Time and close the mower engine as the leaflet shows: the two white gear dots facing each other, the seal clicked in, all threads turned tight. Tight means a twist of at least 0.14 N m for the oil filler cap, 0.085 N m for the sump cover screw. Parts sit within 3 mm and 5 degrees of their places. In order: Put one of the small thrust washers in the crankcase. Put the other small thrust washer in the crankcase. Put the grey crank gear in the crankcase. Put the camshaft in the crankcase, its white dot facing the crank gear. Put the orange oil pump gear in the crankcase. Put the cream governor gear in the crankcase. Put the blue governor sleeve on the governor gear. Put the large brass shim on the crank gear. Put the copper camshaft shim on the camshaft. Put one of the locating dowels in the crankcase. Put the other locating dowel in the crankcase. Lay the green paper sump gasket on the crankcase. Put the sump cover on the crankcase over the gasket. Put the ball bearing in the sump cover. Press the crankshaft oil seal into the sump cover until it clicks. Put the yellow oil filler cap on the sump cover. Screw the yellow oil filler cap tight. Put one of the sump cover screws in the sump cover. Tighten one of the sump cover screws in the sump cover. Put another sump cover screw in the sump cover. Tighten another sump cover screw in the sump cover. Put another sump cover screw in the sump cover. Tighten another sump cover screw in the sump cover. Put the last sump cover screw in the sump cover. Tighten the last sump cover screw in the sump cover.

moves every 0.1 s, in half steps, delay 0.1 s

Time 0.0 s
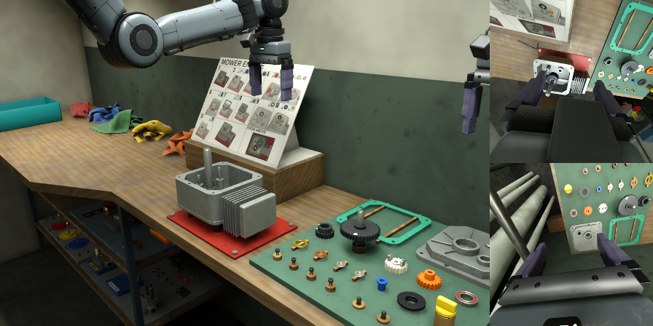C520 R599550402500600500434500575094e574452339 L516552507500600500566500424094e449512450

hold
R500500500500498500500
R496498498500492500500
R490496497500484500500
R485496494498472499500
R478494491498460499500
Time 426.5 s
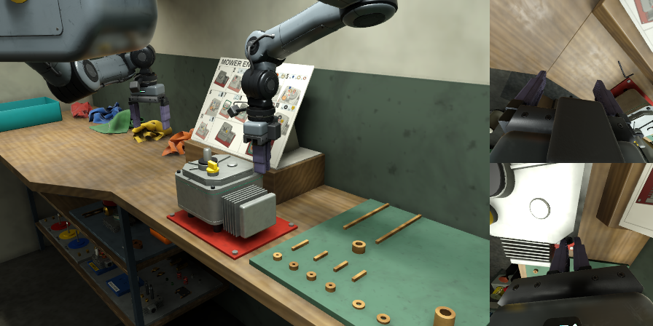C520 R509596495500600500550500587013e555495447 L426584568500600500594500465094e401533495

R498456497500502500500
R496448491500510500500
R488450479500520500540e512464497
R476444461500536500540e511442502
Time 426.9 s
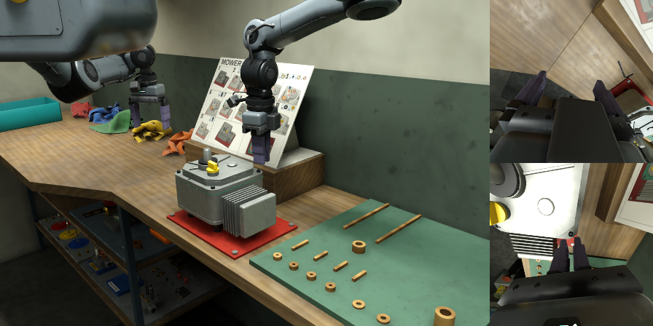C520 R508587494500600501555500584013e558490446 L426584568500600500594500465094e401534495

R468436445500552500540e509428503
R463430434498562501540e505424504
R459428429498564501540e501424502 Le501500502
R463432434498560501540e493428504
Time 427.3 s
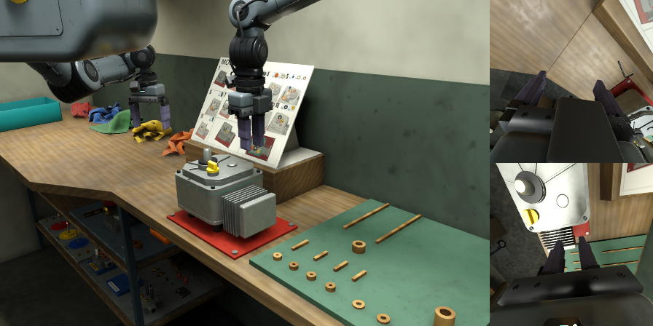C520 R501572481500600501583499556043e559473447 L426584568500600500594500465094e401533495

R468442442498554501540e491436504
R475454456498542501529e494454502
R482468469498528501500e494468502
R490484485500514500500e495480503
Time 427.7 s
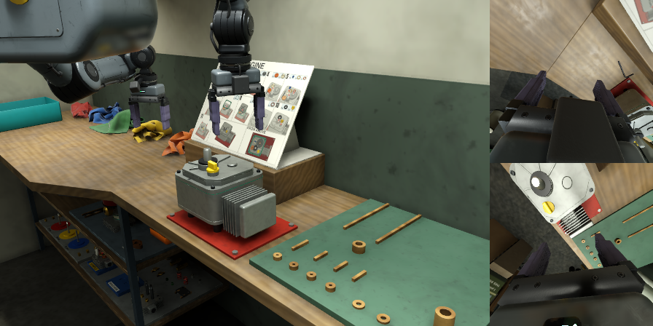C520 R495560470500600501597500523094e558462447 L426584568500600500594500465094e401533495

hold
hold
hold
hold
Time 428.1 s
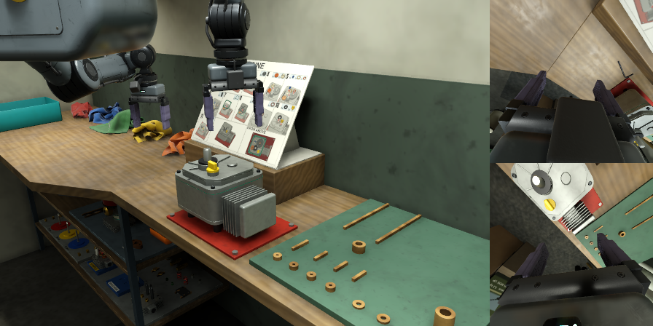C520 R494559468500600501598500519094e558462447 L426584568500600500594500465094e401533495

hold
R498500501
hold
R498500501
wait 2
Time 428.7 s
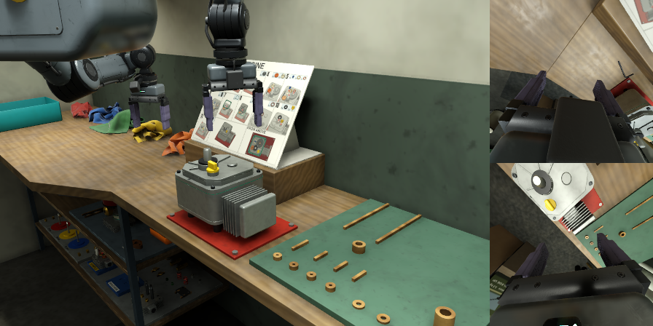C520 R494559469500600501598500519094e558462448 L426584568500600500594500465094e401533495

hold
hold
hold
hold
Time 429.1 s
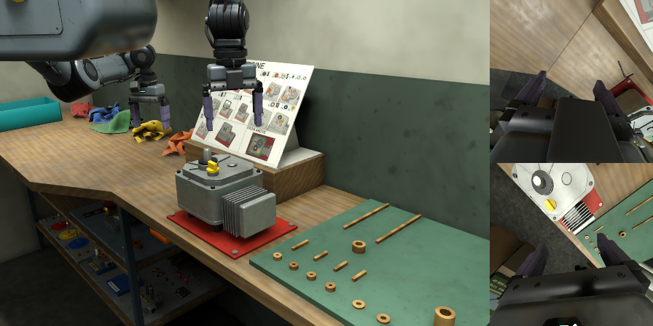C520 R494559469500600501598500519094e558462448 L426584568500600500594500465094e401533495

hold
hold
hold
hold
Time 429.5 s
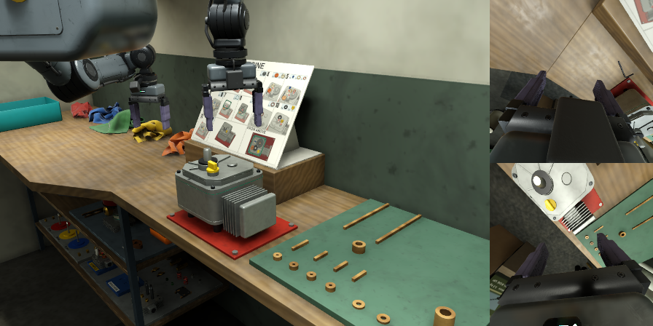C520 R494559469500600501598500519094e558462448 L426584568500600500594500465094e401533495

done
